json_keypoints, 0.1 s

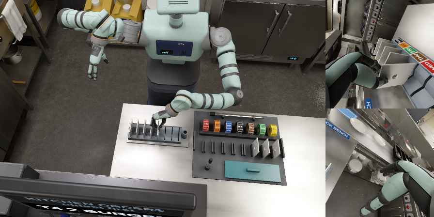R 396 -301 363, 0 0 -100, 92 -39 0, 81, tips 13 -10 103, 18 89 104, 3 90 105. L 528 -51 112, 43 -5 -90, -3 100 -8, 0, tips 13 -33 104, 21 -45 105, 6 -46 104. Base. Camera 1071 10 1249, -50 -4 -87, -8 100 0
{"right": {"points": [396.7, -301.2, 482.5, 350.1, -281.8, 362.7, 442.9, -320.5, 362.4], "thumb": [12.6, -10.4, 103.3], "index": [17.8, 89.0, 104.3], "middle": [3.4, 89.6, 105.3]}, "left": {"points": [476.1, -44.6, 220.6, 527.3, -41.2, 111.7, 528.0, -61.2, 113.2], "thumb": [13.3, -33.2, 104.0], "index": [20.6, -44.8, 105.0], "middle": [5.9, -45.7, 104.4]}, "base": [0.0, 0.0, 0.000]}

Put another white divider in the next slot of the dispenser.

{"right": {"points": [396.7, -301.1, 482.5, 350.0, -281.8, 362.6, 442.9, -320.6, 362.4]}, "left": {"points": [461.2, -43.5, 208.4, 521.2, -40.7, 104.0, 521.7, -60.6, 105.7], "thumb": [15.7, -44.2, 99.9], "index": [18.7, -38.2, 102.2], "middle": [5.2, -40.8, 101.9]}, "base": [0.0, 0.1, 0.000]}
